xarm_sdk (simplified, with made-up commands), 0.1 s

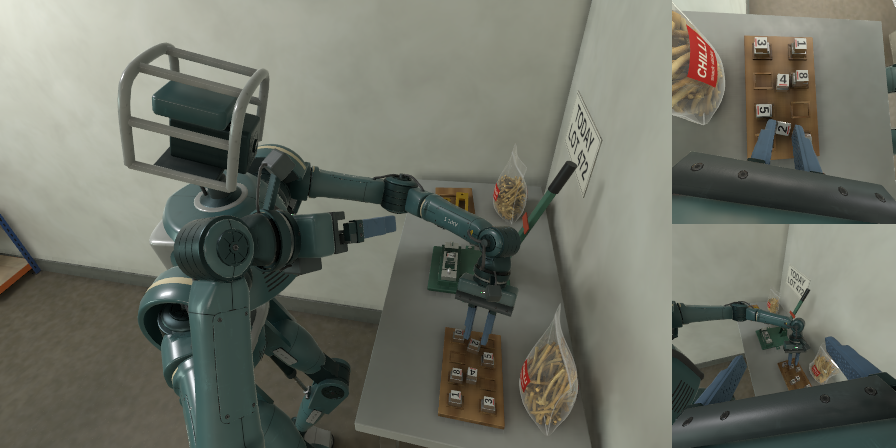R 307 -165 1332, 52 75 -42, 85 -38 36, 110. L 523 -20 938, -15 -39 -91, -94 35 0, 24. Base. Camera 394 -600 1671, -19 78 -60, 98 17 -10
right.set_servo_cartesian([306.8, -164.9, 1332.4, 139.2, -56.1, 101.4])
right.set_gripper_position(850)
left.set_servo_cartesian([523.3, -20.4, 938.2, 179.8, -24.6, -110.3])
left.set_gripper_position(187)
base.move(0.0, 0.0, 0.0)

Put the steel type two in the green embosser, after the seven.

left.set_servo_cartesian([523.2, -20.5, 927.0, 179.8, -24.6, -110.3])
